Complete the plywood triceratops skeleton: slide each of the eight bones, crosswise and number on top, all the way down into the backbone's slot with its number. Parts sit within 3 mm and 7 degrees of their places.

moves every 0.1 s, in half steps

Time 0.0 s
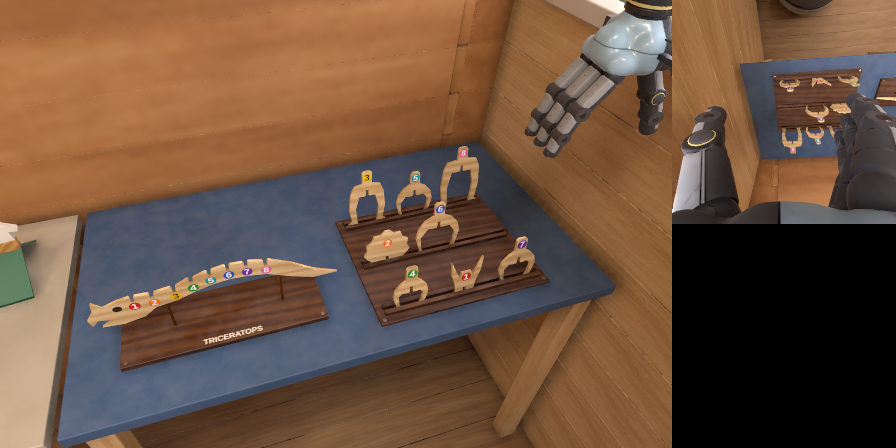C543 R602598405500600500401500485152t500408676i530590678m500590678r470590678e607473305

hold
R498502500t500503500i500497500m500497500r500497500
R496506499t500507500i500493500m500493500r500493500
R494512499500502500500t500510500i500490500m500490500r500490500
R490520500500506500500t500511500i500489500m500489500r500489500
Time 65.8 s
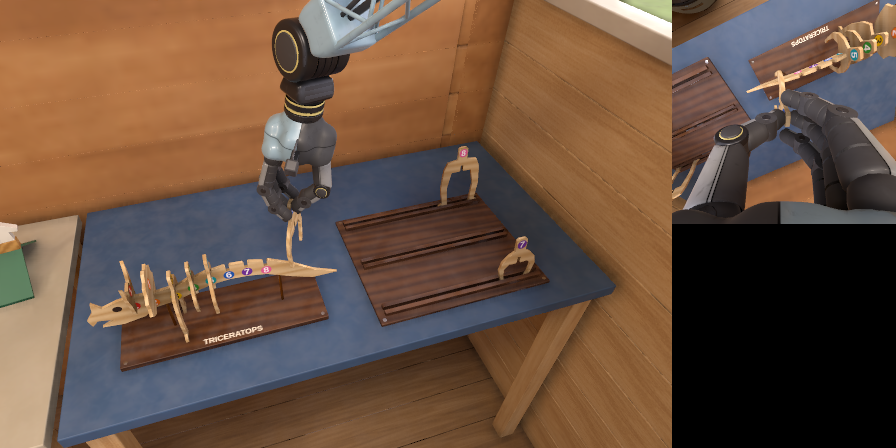C543 R478633405485599500402485514001t500491676i530504676m500515679r470505676e554501334

R405496461501460504500
R407498462501462504500m500485495r500499500
R407506462501462504500
R420524468501466504500
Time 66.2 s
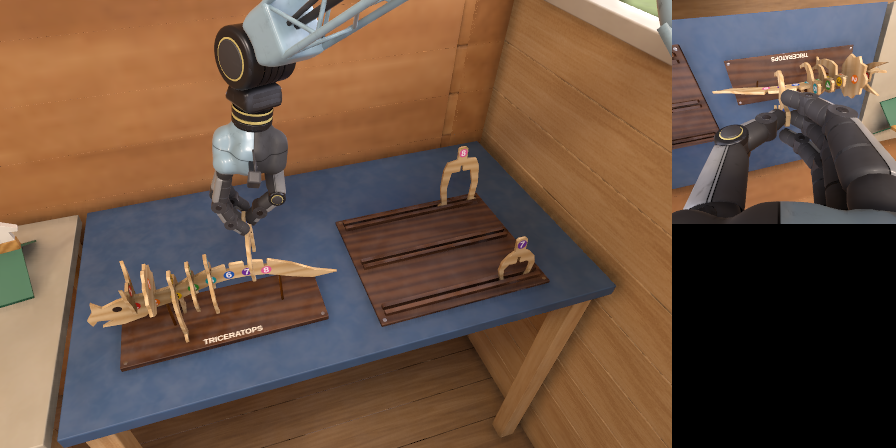C543 R461633398483598496402483490001t500491676i530504676m500515680r470504676e547507336

R439540475502474502500
R466540485502484502500
R485532494
R500518500
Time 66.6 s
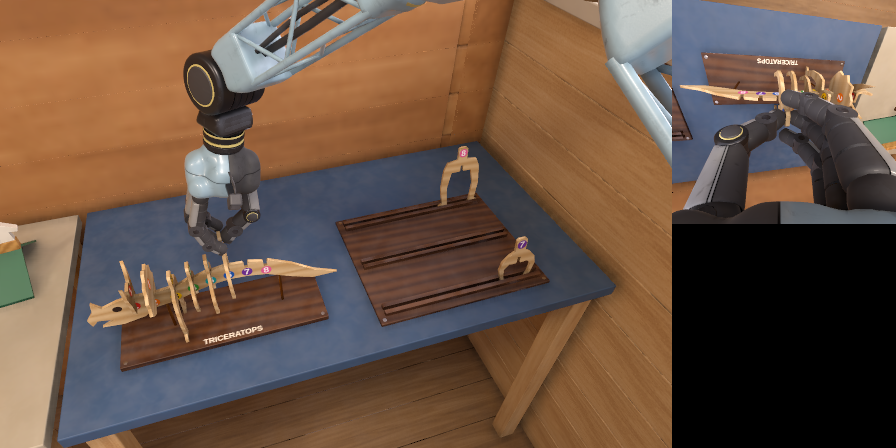C543 R450640394482598494405482473000t500491676i530504676m500515680r470504676e542513338

hold
hold
hold
Rm500485494
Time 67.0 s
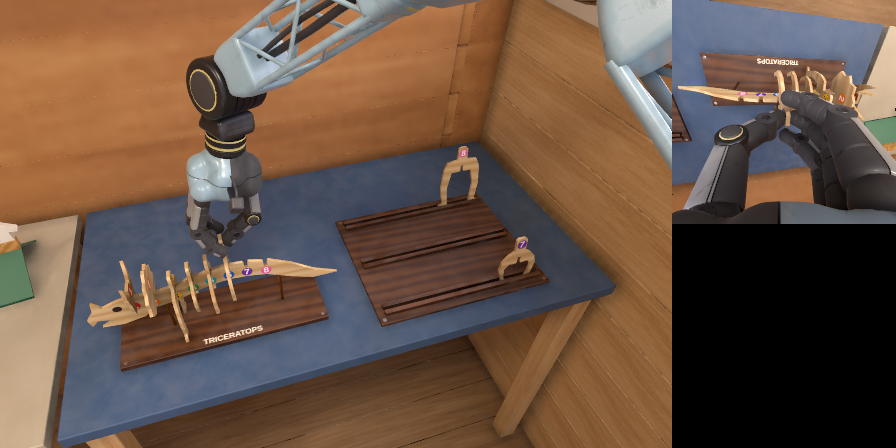C543 R450641394482598494405481473000t500491676i530504676m500515680r470504676e542513339

hold
R500502498
R502506498500500502500
R502510498
R502510500
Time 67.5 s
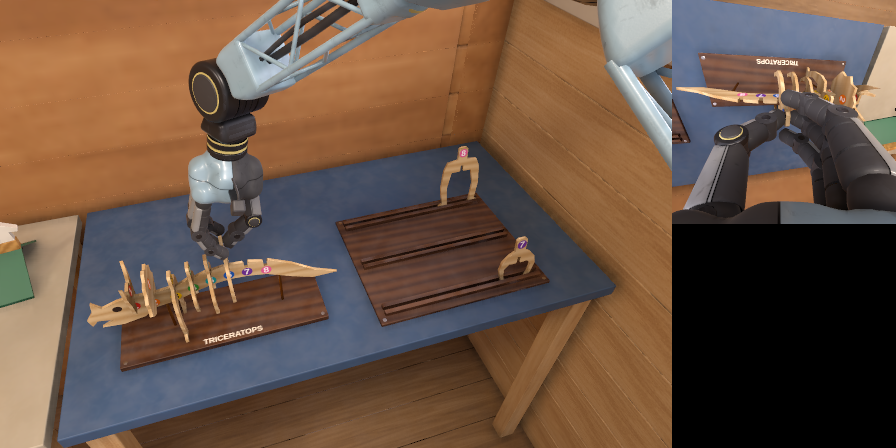C543 R450642393481598494406480473000t500491676i530504676m500515680r470504676e542514339

R500510500
R500512500
R500512500
R500512500
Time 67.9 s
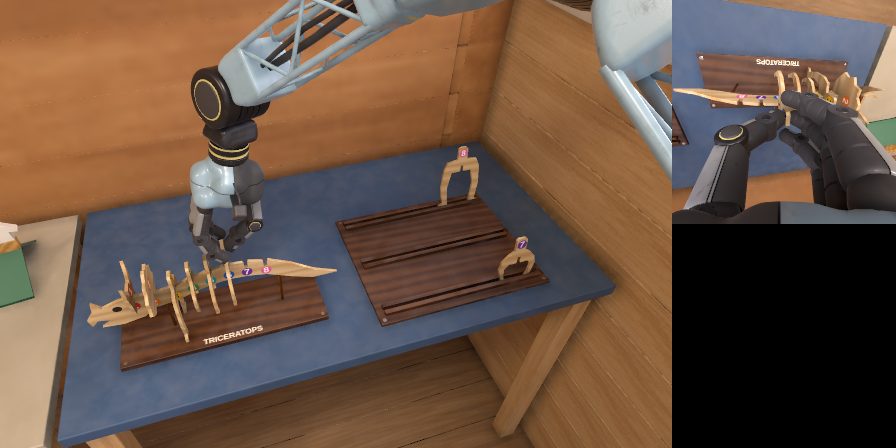C543 R450645393481598494406480473000t500491676i530504676m500515680r470504676e542515340

R500510500t500508497m500484493
R502512500
R502512500
R500512500
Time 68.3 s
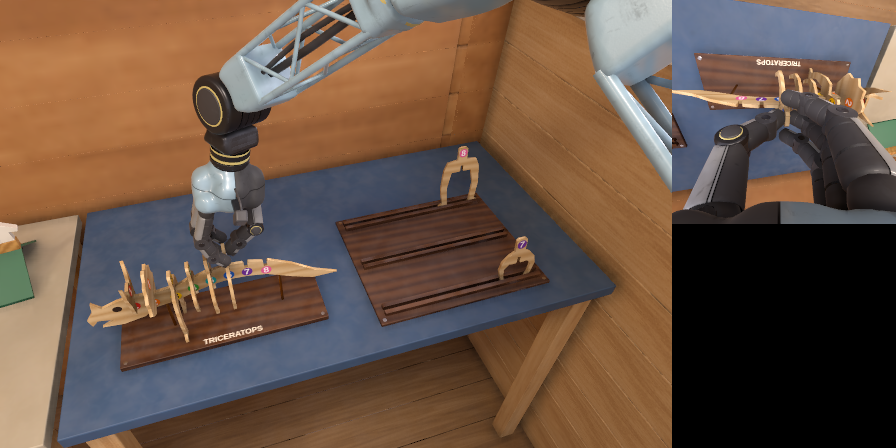C543 R450647394481598494406480473000t500491676i530504676m500514679r470504676e542516340

R500512500
R500512500
R500510500
R500506500
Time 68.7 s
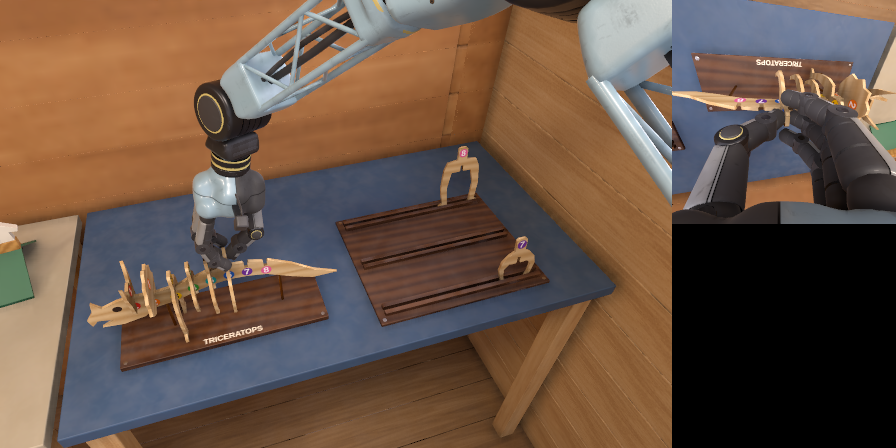C543 R450650394481598494406480473000t500491676i530504676m500514679r470504676e541518341

hold
hold
hold
R500500500t500504499m500491497
R500502500t500501500m500499500
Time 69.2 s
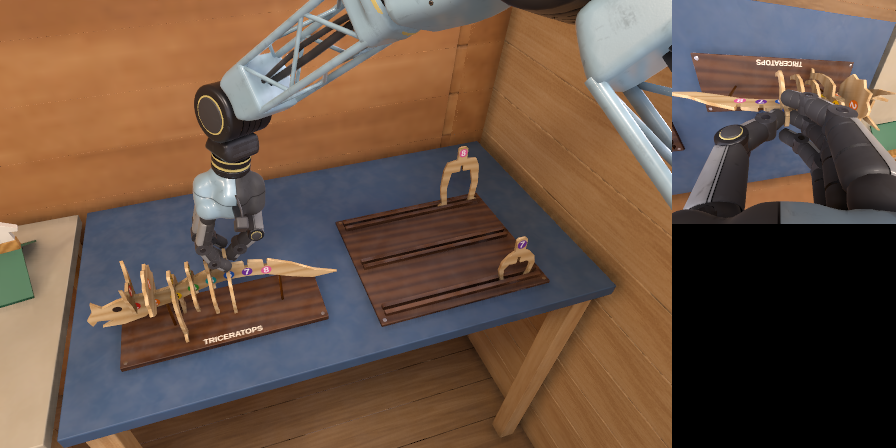C543 R450650394481598494406480473001t500490676i530504676m500514679r470504676e541518341

Rt500499500i500501500m500501500r500501500
hold
R502498498t500499499i500502500m500500499r500502500
R502492498t500498499i500502500m500500499r500502500
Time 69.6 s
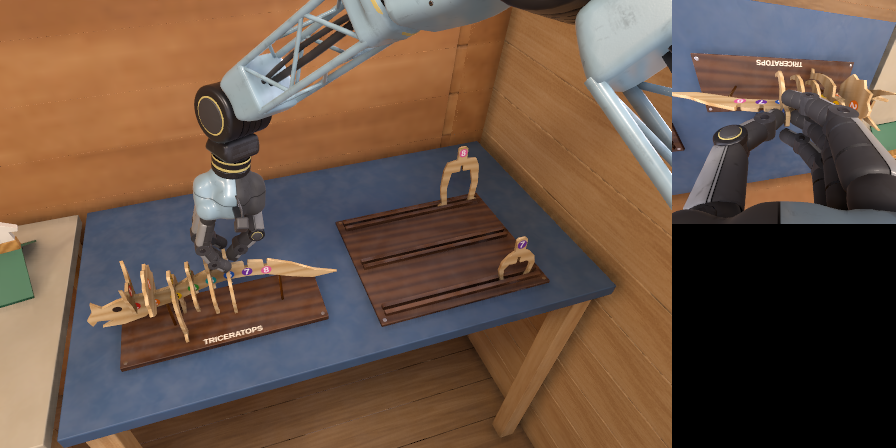C543 R450651393481598494406480473004t500489676i530505676m500517680r470505676e541518341

R500480500t500495499i500505500m500504499r500505500
R502468502t500489500i500510501m500507499r500510501
R509458507500504500500t500488500i500514502m500508499r500514502
R524458516498510500500t500489501i500514502m500508500r500514502
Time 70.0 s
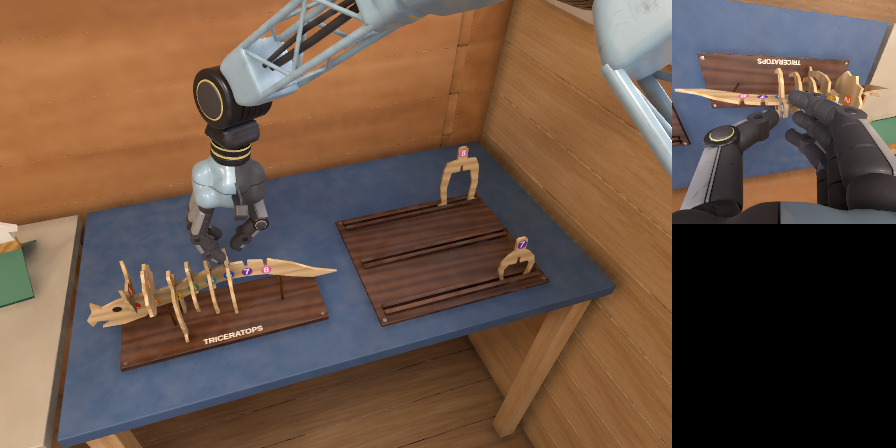C543 R451644394481598495405480475020t500479676i530516677m500523678r470516677e542515340

R550470534498518498500t500493500m500504500r500510501
R575484552498526498500m500501500
R592496562498532498500m500498500
R595498565496534497500
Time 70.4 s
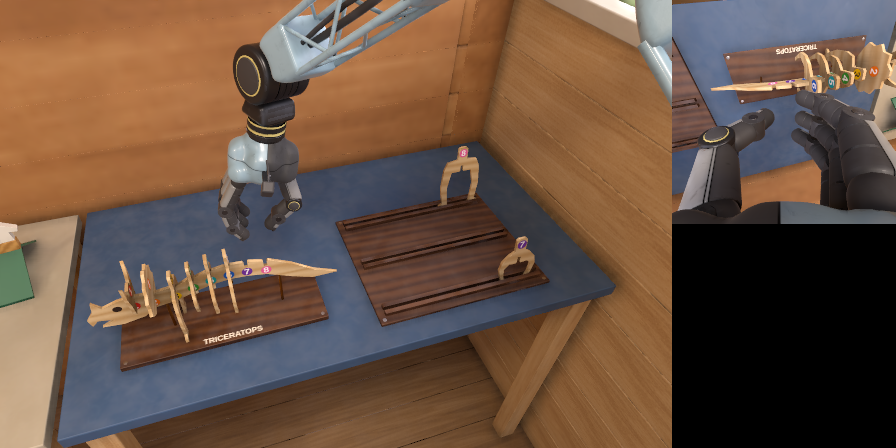C543 R467641405482598497402481494027t500474676i530523678m500525678r470523678e549511340

R595500565497534495500
R595500565499534496500
R596500563499534496500
R595498565499532496500
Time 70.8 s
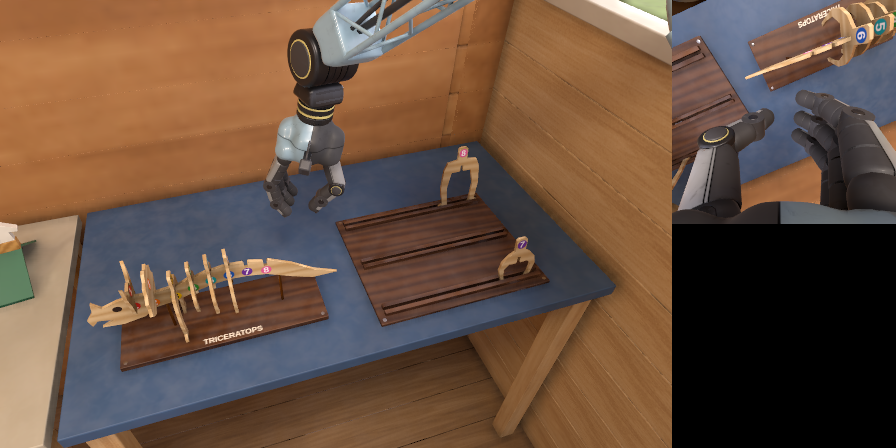C543 R486641418484599500403484518026t500474676i530523678m500524678r470523678e557510342

R595500565499532496500
R595500565497534495500
R593500565499534496500
R595500567499534496500
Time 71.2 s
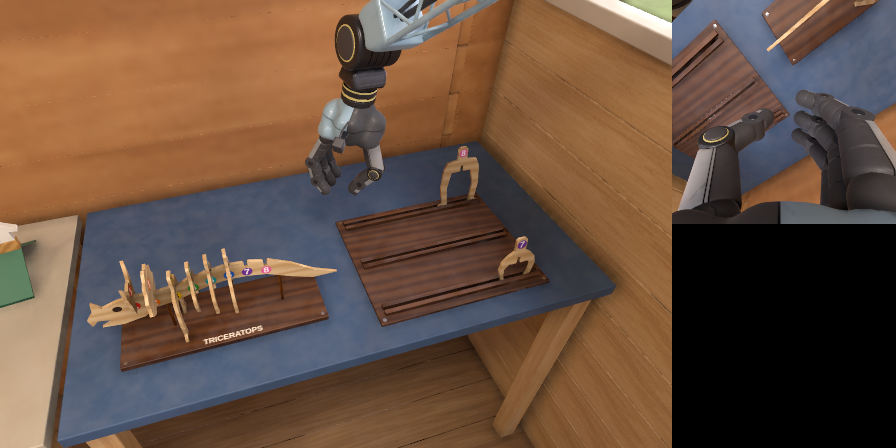C543 R506641432487599501410487541026t500474676i530523678m500524678r470523678e563511345

R593500565499534496500
R595498565499534496500
R593498565499532496500
R595500565499532496500
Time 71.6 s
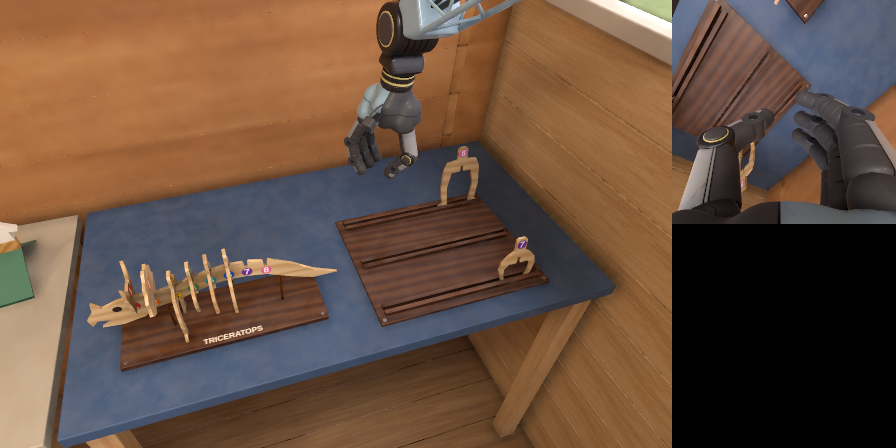C543 R525641445490599503421490561026t500474676i530523678m500524678r470523678e568514349

R595500565499534496500
R593500565499534496500
R593500565499534494500
R593500565499534496500
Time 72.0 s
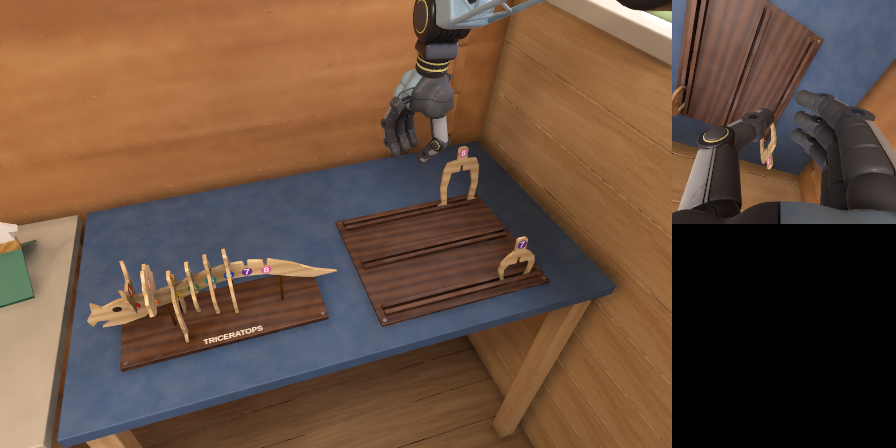C543 R544641459494600503438494579026t500474676i530523678m500524678r470523678e573521354

R593500565499534496500
R595500565499534496500
R595500565499532496500
R592502562499532496500
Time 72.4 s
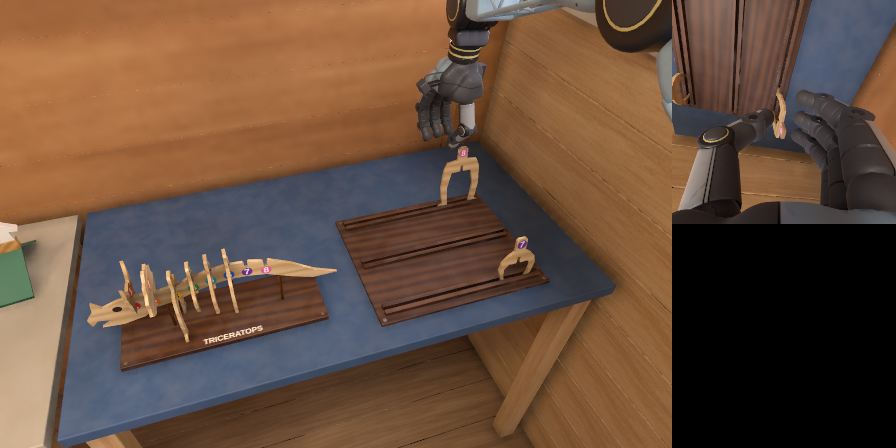C543 R564640472497600502459497591026t500474676i530523678m500524678r470523678e578533360

R583508555501530496500
R566516544501524496500
R541522526500514498500
R519524509500506498500
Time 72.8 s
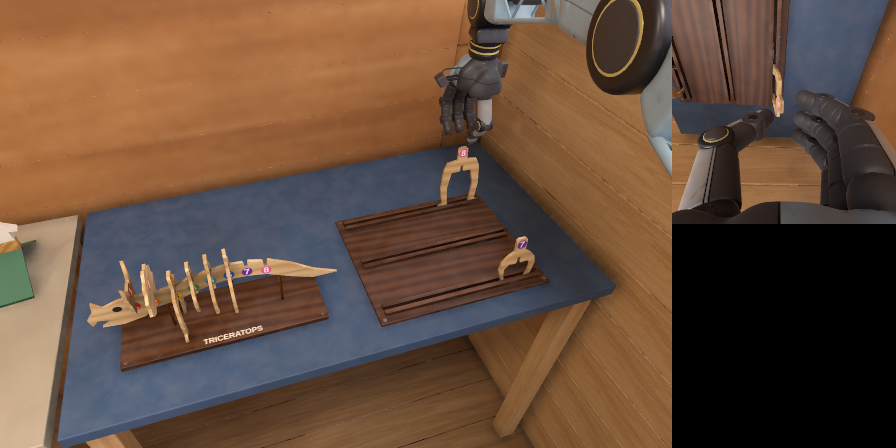C543 R576644480499600502472498596026t500474676i530523678m500524678r470523678e583546366

R506516501
R500504500
hold
hold
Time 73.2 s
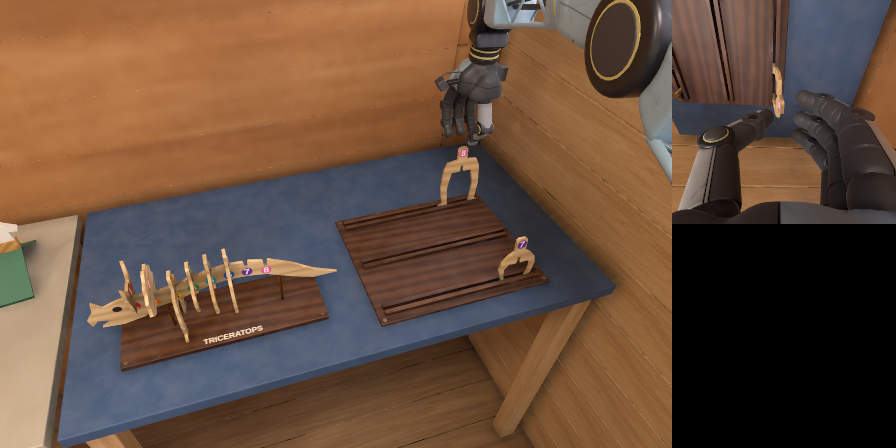C543 R576645480500600502473498596026t500474676i530523678m500524678r470523678e583547366

R500510498504500503500t500503500i500496500m500495500r500497500
R501522496t500505500i500495500m500494500r500495500
R503534494504500503500i500495500m500494500
R501540496t500505500i500495500m500494499r500495500
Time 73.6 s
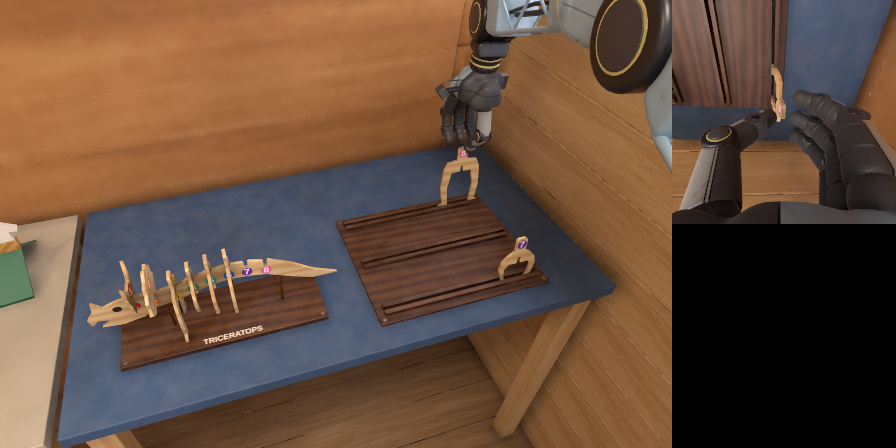C543 R576649479498600504473495596018t500478676i530519678m500519679r470519678e584546366

R501534494t500505500i500495500m500494500r500495500
R503522492502502500500t500505500i500495500m500494500r500495500
R503508492t500505500i500495500m500495500r500495500
R503500492t500505500i500495500m500494500r500495500
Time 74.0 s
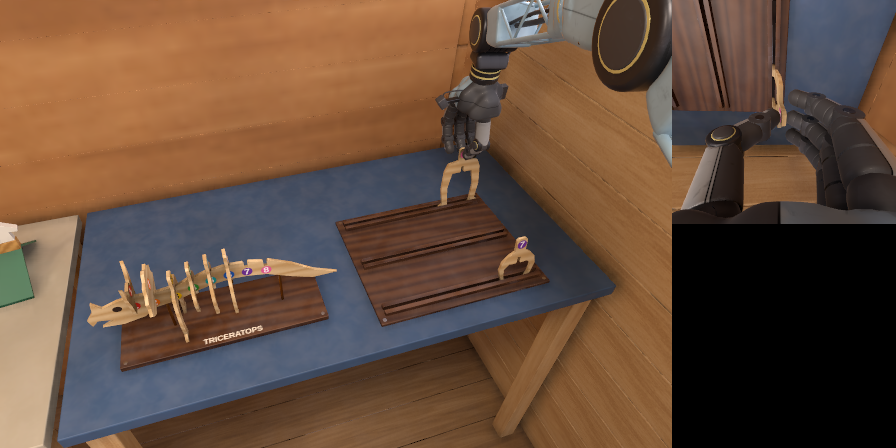C543 R577654478498600506474494596005t500484676i530513678m500512678r470513678e584545366

R501498492t500505500i500495500m500494500r500495500
R501498494t500499500i500495500m500499500r500495500
Rt500501500i500499500m500498499r500499500
Rt500505498i500499499m500495498r500499499
R500500500t500510496i500497498m500493497r500498498
